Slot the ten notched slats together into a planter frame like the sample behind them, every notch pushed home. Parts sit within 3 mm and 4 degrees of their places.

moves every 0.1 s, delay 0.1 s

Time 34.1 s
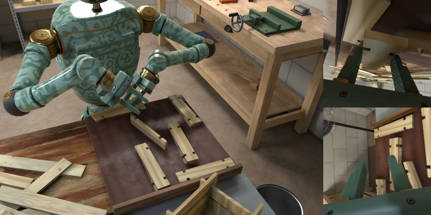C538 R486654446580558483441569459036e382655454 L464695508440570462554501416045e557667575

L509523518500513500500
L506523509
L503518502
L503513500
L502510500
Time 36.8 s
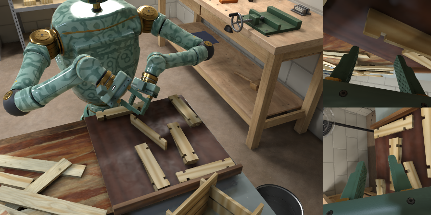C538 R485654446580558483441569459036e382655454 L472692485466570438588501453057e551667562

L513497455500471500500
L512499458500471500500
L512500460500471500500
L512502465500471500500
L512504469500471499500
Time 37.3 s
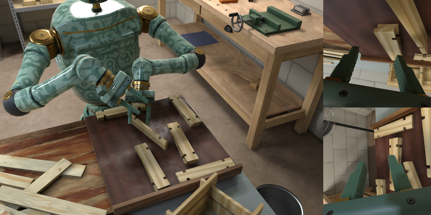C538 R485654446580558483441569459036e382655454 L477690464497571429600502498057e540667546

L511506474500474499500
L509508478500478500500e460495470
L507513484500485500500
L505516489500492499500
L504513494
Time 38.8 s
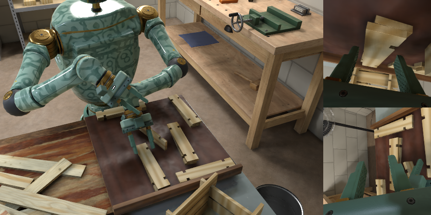C538 R485654446580558483441569459036e382655454 L484705444528571436591501542057e522670533

L502507499500500500460
L501504499500500500460
L501503500500500500460
L501502500500500500490
L502501500500500500490
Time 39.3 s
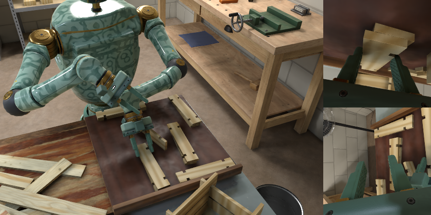C538 R485654446580558483441569459036e382655454 L484708444529571436591501542045e521671533

L502491500500500500490
R503501500500499500500 L503480502500501500500e495488491
R504500502500493501500 L505470508499505497500e504484495
R505499505499485501500 L507466513497510494500e512485500
R507499508499479501500 L509468516495515490500e517486505
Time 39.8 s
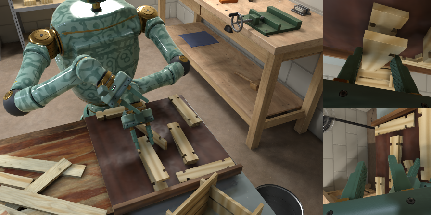C538 R486654447580558488443569455036e383655454 L484698446527570434593499537045e524667534

R508502511499476502500 L509474517494518488500e520487508
R510504513499475502500 L509478519493520486500
R511507515499475502500 L509481521493521486500
R512508516499475502500 L510483523493522486500
R512510518498475502500 L509485525493522486500
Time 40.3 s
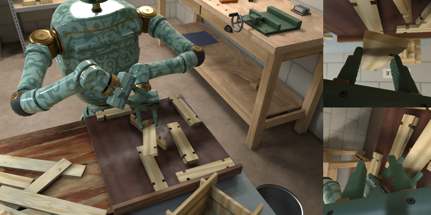C538 R490655455575561525469566431036e391656454 L488683458514554417597476501045e544660547

R512511519498475502500 L509489526493522485500
R512512520499475502500 L508493526493522486500e520486525
R511513520499476502500 L508496526493521486500e518486526
R510514520499476502500 L507498526493521486500e516488527
R509515518498476503500 L506500524493522486500e513489526
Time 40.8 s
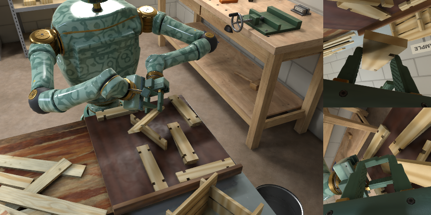C538 R495660465558564551498564423036e403655456 L491678471494542410584453473045e556654563

R508514517498476503500 L505502521493522486500e511489524
R506514515499478502500e516500506 L505504518493522486500e508488520
R504513514499481501500e513505506 L503504516493521486500e506487515
R503513512499486501500e506510505 L502503512494519488500
R501513510499491501500e499513502 L501503509495517490500
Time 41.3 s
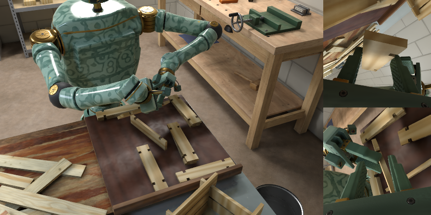C538 R497667474532567567527562426036e418653462 L493679482469535412553430453045e563648581

R499513507500496501500e490516499 L501503505496512492500
R498512506 L501502502497508495500
R500509503
R502504501
L503502500500500500500
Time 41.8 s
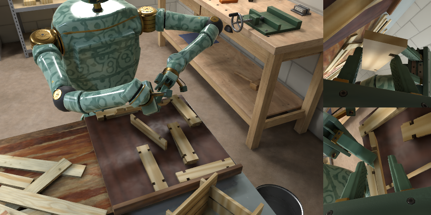C538 R495671477528567569530562427036e420659464 L492679484458534416538422450045e564644585

hold
hold
R498505501499500500500 L502502499
R494509504498499500496
R493513506
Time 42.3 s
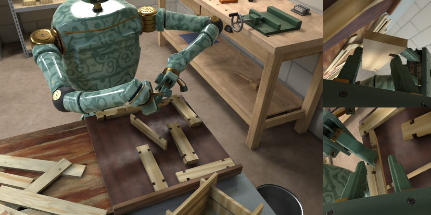C538 R494672478528568568530561427035e420659464 L493679484458534416538422450045e564644585

R494513506499500500496
R497511504500500500500
R500506501500500500472
R502503500
hold
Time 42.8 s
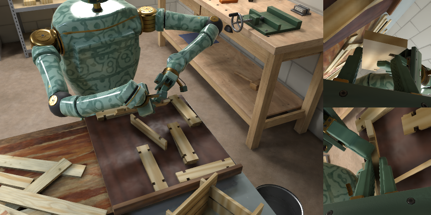C538 R491677481528569567531560426009e415664463 L492679484458534416537422450045e564644585

R503502499
L502502499500500500516
hold
hold
hold
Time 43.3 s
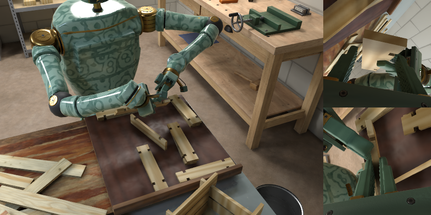C538 R492677481528569567531560426009e415665463 L492679484458534416537422450061e564644585

L502501500
L504500503
L506499508
L509497514
L511495517
R503499496498504500500 L510496515
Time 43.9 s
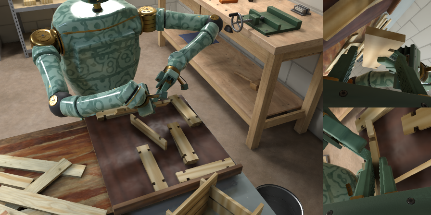C538 R492677481528569567531560426009e415664463 L494677489458534416537422450061e565642592

R504498492495508500500 L507499511
R502500487492514500500 L502504505501499501500
R499503484490518500500 L498510499501498502500
R494506480488521500500 L493516492501496503500
R490509477487523500500 L490519486502494504496
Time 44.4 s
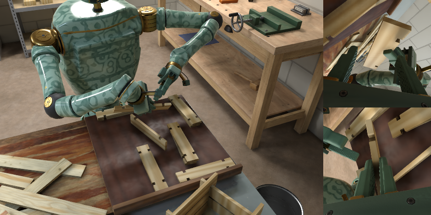C538 R492676477539575553516551416009e410666462 L495677492459534416539423450061e565643595

R486512474487523500500 L489520480503493505500
R483515472487523500500 L490519475503492506500
R480517470487523500500 L493514472503491506500
R477518468486524501500 L498507471503490506500
R476520468486524501500 L504498471503490506500e490500461
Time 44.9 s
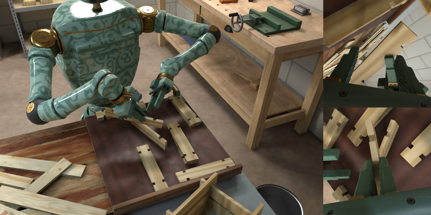C538 R481683462554583509474527408009e390671460 L489686480468535412554430453057e561656578

R476521469486523501500 L510490473503491507500
R477521471486523501500 L515483475504491507500
R479519474487523500500 L518478477504491506500
R482520477488521500500 L520476480504490507500
R484521481490518500500e475514512 L520478483504489507500
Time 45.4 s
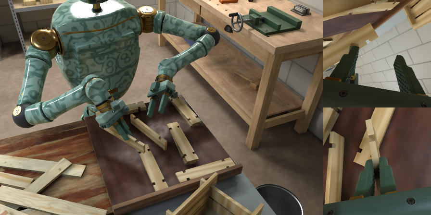C538 R468693447549580466436506423009e379677463 L494677467479538410569440459057e560648569

R489521487493511501500 L516484489503491506500
R495520493497505501500 L510491494502494504500
R499513497 L506498497501496503500
R501506499
R502502499500500500500 L502502499500500500500
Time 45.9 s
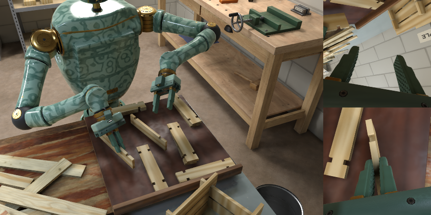C538 R464701442543577453426500432009e376682466 L499671463487541410578448465057e559645567

hold
hold
hold
R501501500
L503502499
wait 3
R503504499500501500500
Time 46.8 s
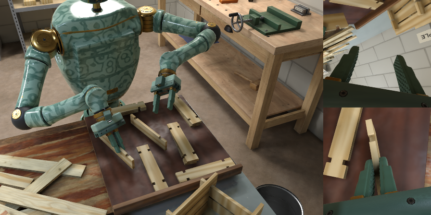C538 R464701442543577453426500432009e376682466 L500671463487541410578447465057e559645567

R503505499
R502506500
R502506500
R502506499
R502506499
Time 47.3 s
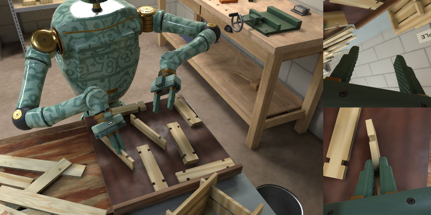C538 R464703442543577452426500433009e376683466 L500671463487541410578447465057e559645567

R501506500
R501505500
R501504500500500500500
hold
hold
R502504500501500500527
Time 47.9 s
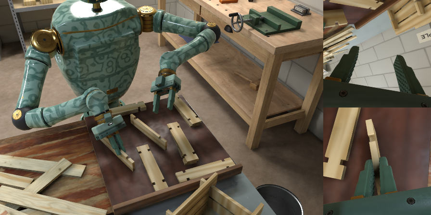C538 R464704442543576452426500433009e375683467 L500671463487540410578447465057e559645567

hold
hold
L503502499
R502500499 L503502499500499501500
R502491499 L502504499501496503500
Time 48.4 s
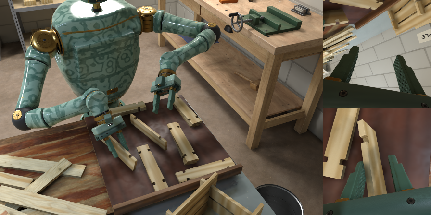C538 R464705442543577453426501433036e375683467 L500671463487540409578447465057e559645567

R502481498 L500506498503493505500
R503472497502501498500 L497511497505488509500
R505466496505501495500 L494517496506483512500e482509465
R507457493510502489500 L490524493508479514500
R508450491514503485500 L486528491508478515500
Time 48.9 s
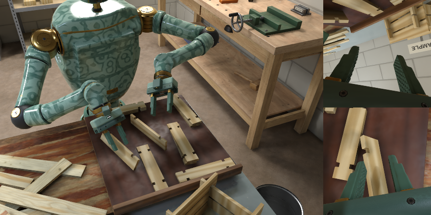C538 R465693441546577455425505434036e377678463 L498675462497545411588460477057e556649562

R510445489516503483500 L482530488508478515500
R511445489516503482500e488482494 L481529486508478515500
R510450489516503482500 L483525485509477515500
R510458490516503482500 L485522485508478515500
R509470493515503483500 L488519487507480514500e459506467
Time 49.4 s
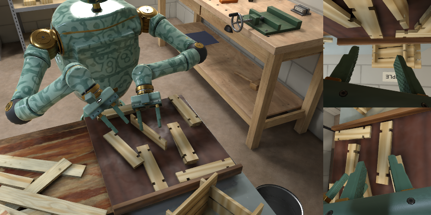C538 R469663435568569474430548446036e379667458 L487689455519562424598489515057e537660540

R507481496513502485500 L492518489506483512500
R505492497509501490500 L496518492504489507500
R504499498504501495500 L498520495502495504500
L500514497
L502506499
